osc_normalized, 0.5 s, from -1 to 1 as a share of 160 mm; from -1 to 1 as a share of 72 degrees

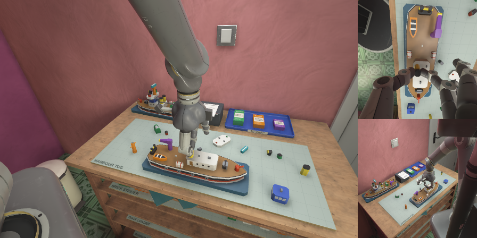R 504 41 119, 3 2 -100, 89 45 4, 8, tips 0 -16 174, 30 95 176, 0 15 177, -30 101 174. Base. Camera 191 -269 505, 56 64 -53, 73 -68 -5

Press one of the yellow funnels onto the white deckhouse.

[-0.003, -0.002, -0.034, 0.000, 0.000, 0.000, 1.00, 0.000, -0.153, 0.079, 0.000, 0.000, 0.000, 0.000, 0.234, 0.151, 0.000, 0.000, 0.000, 0.000, 0.000, 0.000]
